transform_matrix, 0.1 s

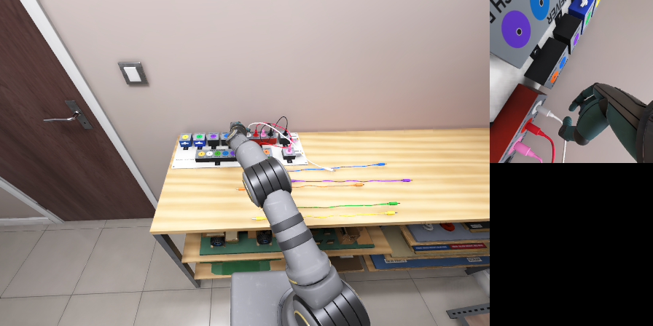R 747 127 105, 67 -62 -41, 69 72 3, 7, tips 14 24 90, 15 51 93, 6 37 54. Base. Camera 20 157 645, 68 -3 -73, -4 -100 0
matrix: -0.280 0.692 0.665 0.747 0.305 0.721 -0.622 0.127 -0.910 0.029 -0.413 0.105; gripper: 0.007; thumb: 0.014 0.024 0.090; index: 0.015 0.051 0.093; middle: 0.006 0.037 0.054
base: 0.000 0.000 0.000

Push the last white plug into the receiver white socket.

matrix: -0.441 0.572 0.692 0.736 0.332 0.820 -0.466 0.123 -0.834 0.024 -0.551 0.143; gripper: 0.025; thumb: 0.013 0.013 0.091; index: 0.013 0.065 0.092; middle: 0.006 0.037 0.059
